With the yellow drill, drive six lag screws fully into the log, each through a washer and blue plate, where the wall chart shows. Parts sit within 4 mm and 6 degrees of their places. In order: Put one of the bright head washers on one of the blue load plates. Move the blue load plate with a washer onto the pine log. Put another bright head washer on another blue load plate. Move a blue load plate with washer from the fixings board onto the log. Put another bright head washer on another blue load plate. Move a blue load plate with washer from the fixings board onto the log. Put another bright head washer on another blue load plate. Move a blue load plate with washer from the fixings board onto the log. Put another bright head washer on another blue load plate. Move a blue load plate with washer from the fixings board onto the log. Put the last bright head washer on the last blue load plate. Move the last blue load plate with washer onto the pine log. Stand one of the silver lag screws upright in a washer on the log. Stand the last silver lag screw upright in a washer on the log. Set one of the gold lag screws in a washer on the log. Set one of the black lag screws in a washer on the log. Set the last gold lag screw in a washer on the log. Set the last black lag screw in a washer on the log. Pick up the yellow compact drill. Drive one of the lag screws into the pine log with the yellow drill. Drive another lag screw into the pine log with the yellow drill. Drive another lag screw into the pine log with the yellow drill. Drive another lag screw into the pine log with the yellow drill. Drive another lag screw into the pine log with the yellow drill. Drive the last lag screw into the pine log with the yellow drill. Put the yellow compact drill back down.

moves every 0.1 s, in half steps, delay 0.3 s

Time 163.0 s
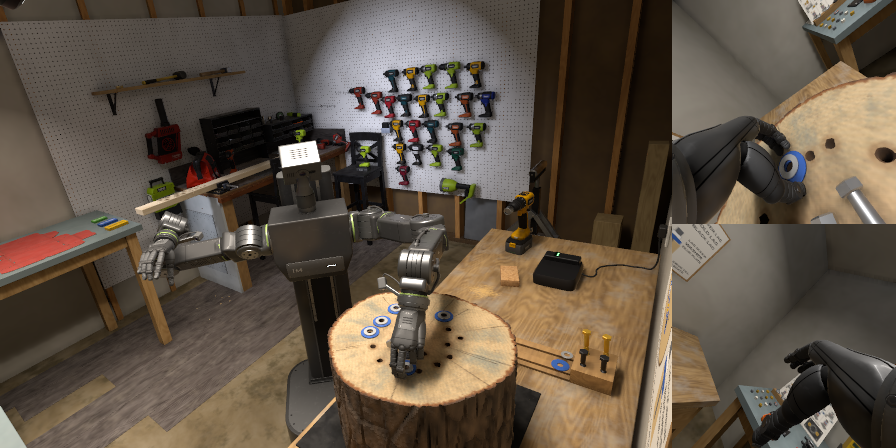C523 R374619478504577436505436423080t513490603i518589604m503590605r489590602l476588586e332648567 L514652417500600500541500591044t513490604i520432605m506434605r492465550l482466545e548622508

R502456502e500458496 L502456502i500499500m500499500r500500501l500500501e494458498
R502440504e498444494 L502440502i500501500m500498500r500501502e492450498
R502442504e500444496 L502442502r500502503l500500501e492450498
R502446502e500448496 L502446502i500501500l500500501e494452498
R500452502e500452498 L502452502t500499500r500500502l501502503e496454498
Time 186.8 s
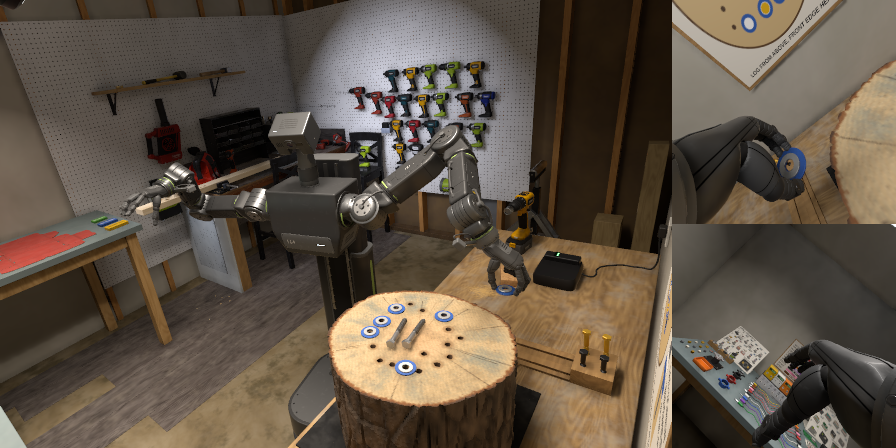C523 R341596536470577443464436432080t513490603i518589604m503590605r489590602l476588586e351625634 L580641457500600501422500562036t513486605i520437605m505437605r492465548l482466544e574574543

L438508462500548502500
L440508462500548502500
L440506462500546502500
L440506462498546500500
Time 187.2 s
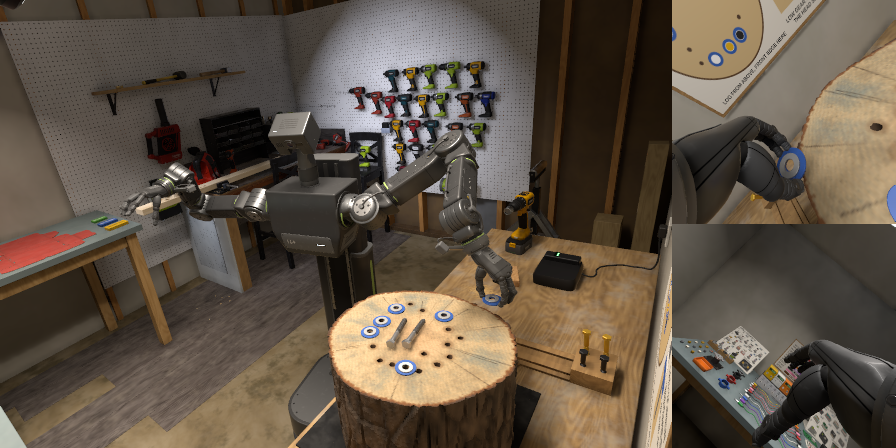C523 R341596536470577443464436432080t513490603i518589604m503590605r489590602l476588586e351625634 L569642451501600500441500581036t513486605i520437605m505437605r492465548l482466544e576577539

L438506462498548500500
L438508462500548500500
L438508462500548502500
L440506462500546502500
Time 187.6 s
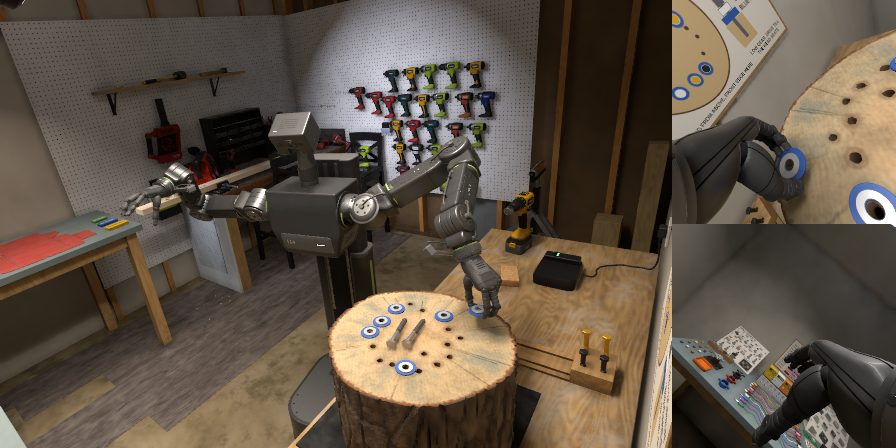C523 R341596536470577443464436432080t513490603i518589604m503590605r489590602l476588586e351625634 L561643445500600500462500592036t513486605i520437605m505437605r492465548l482466544e577580535

L442506464498546502500
L444506467498542500500
L452504471498536500500
L461504478500530500500
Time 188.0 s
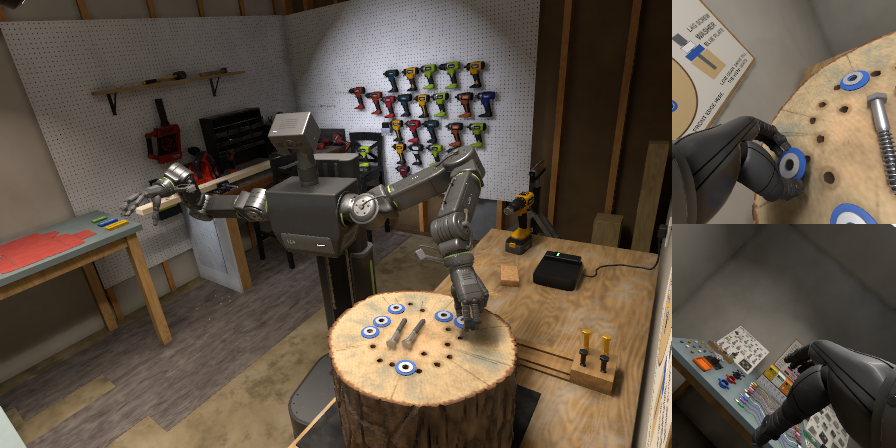C523 R341596536470577443464436432080t513490603i518589604m503590605r489590602l476588586e351625634 L549645437500600501492499600036t513486605i520437605m505437605r492465548l482466544e579587527

L475502486500520502500
hold
hold
hold
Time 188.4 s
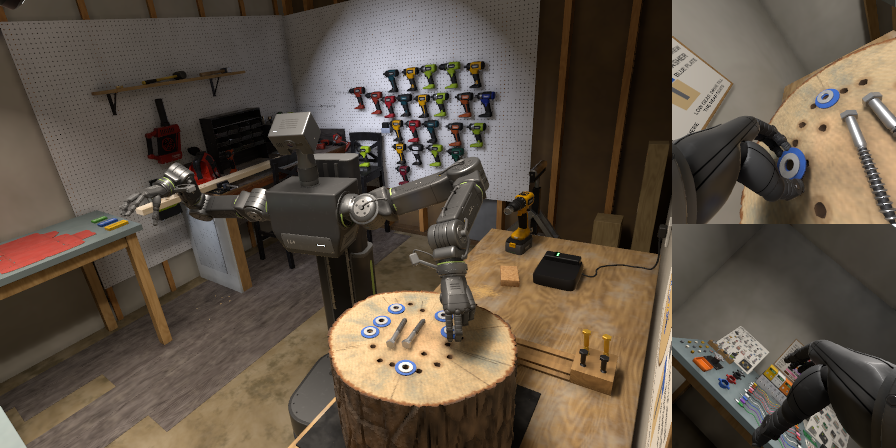C523 R341596536470577443464436432080t513490603i518589604m503590605r489590602l476588586e351625634 L542646432500600500513499599036t513486605i520437605m505437605r492465548l482466544e579592521

hold
L500508502
L498516502
L498522502
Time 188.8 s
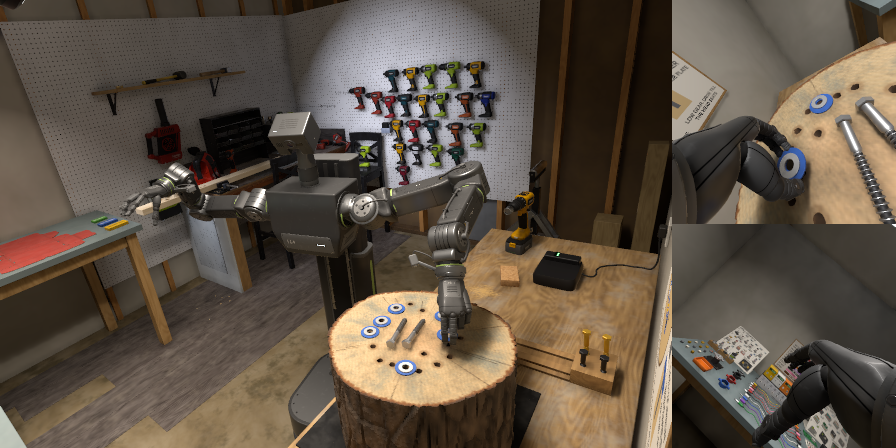C523 R341596536470577443464436432080t513490603i518589604m503590605r489590602l476588586e351625634 L541646431500600500515500599036t513486605i520437605m505437605r492465548l482466544e579593520

L498520502
L500516502
L500514502
L500510502
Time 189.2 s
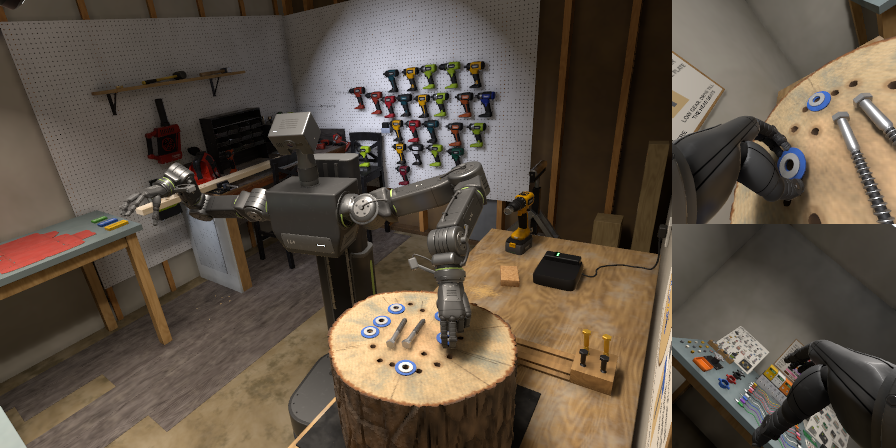C523 R341596536470577443464436432080t513490603i518589604m503590605r489590602l476588586e351625634 L540649431500600500515500599036t513486605i520437605m505437605r492465548l482466544e579594520

hold
hold
hold
Lt501494500i500503500m500502500r500499500
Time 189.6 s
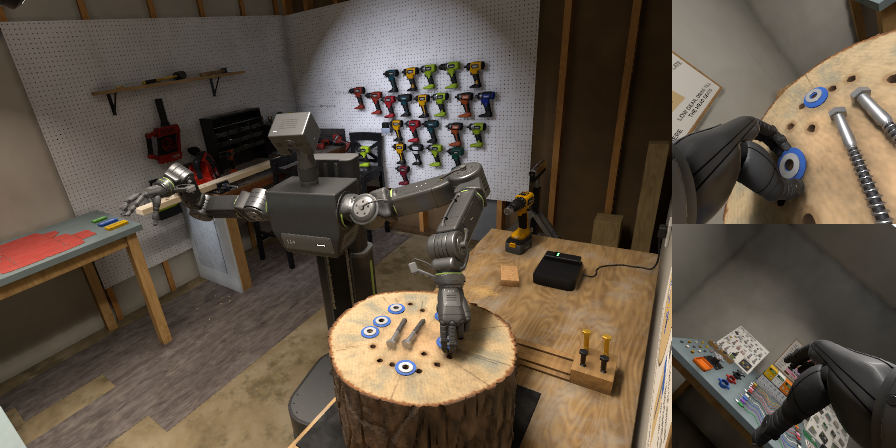C523 R341596536470577443464436432080t513490603i518589604m503590605r489590602l476588586e351625634 L540651431500600500515500599036t513486605i520437605m505437605r492465548l482466544e579594519

Lt500498500i500501500m500501500r500499500
Lt500501500i500499500m500499500r500501500
Lt500501500i500499500m500499500r500501500
Lt500502500i500498500m500498500
Lt500502500i500497500m500497500
Lt500503500m500497500
hold
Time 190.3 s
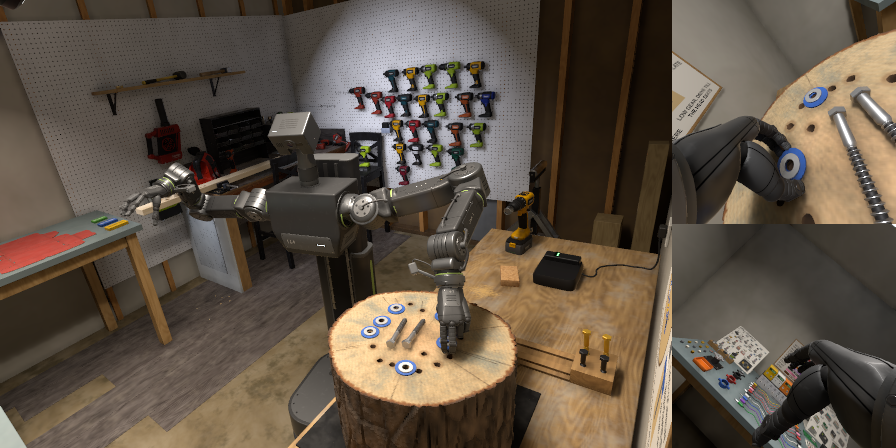C523 R341596536470577443464436432080t513490603i518589604m503590605r489590602l476588586e351625634 L540651431500600500515500599039t513488605i520436605m505436605r492466549l482466544e579594519

Lt500501500
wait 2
Le502510498
Le508530498
Li500499500e512548499
Lm500499500r500500502l500501502e512554499
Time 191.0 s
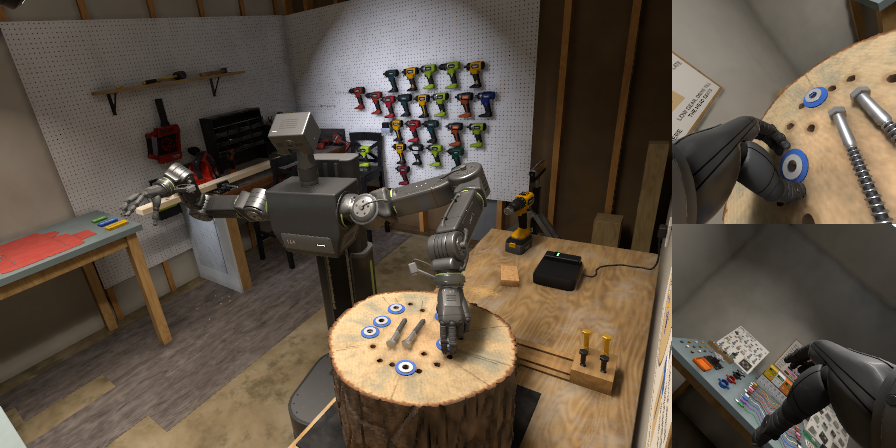C523 R341596536470577443464436432080t513490603i518589604m503590605r489590602l476588586e351625634 L540651431500600500515500599045t513491605i520433605m505433605r492466549l482466544e579594519

Lt500499500r500501502l500501503e510550499
Lr500502503e506548494
Lr500501502l500500503e506546496
Ll500500501e506544498
